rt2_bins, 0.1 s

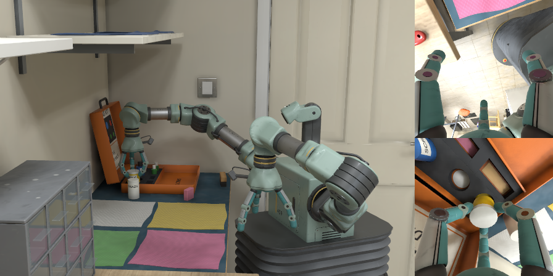R 498 -548 74, 0 0 -100, 12 99 0, 43, tips 0 -30 146, 25 14 146, -25 14 147. L 301 232 134, 0 0 -100, -17 -99 0, 142, tips 0 82 147, 71 -41 147, -71 -41 147. Base. Camera 889 1431 643, -33 -92 -21, -94 33 0

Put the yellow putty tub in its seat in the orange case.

0 128 128 127 128 128 128 205 128 128 128 128 128 128 128 128 128 128 128 128 128 128 128 0 128 128 128 128 128 128 128 128 128 128 128 128
